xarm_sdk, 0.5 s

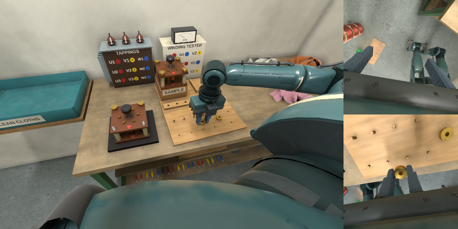R 348 -323 83, 0 0 -100, -25 -97 0, 25. L 332 365 313, 0 0 -100, 0 -100 0, 110. Base. Head -30 48. Camera 98 -40 513, 58 -34 -74, -50 -87 0
right.set_servo_cartesian([348.5, -322.8, 83.2, -180.0, 0.0, -14.3])
right.set_gripper_position(192)
left.set_servo_cartesian([332.0, 365.3, 312.8, -180.0, -0.1, 0.1])
left.set_gripper_position(850)
base.move(0.0, 0.0, 0.0)
head.move(-29.9, 47.7)

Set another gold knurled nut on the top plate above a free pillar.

right.set_servo_cartesian([392.2, -210.4, 122.3, -179.8, 0.2, -15.3])
right.set_gripper_position(2)
left.set_servo_cartesian([332.0, 365.3, 312.7, -180.0, -0.1, 0.1])
base.move(0.1, -0.1, 0.0)
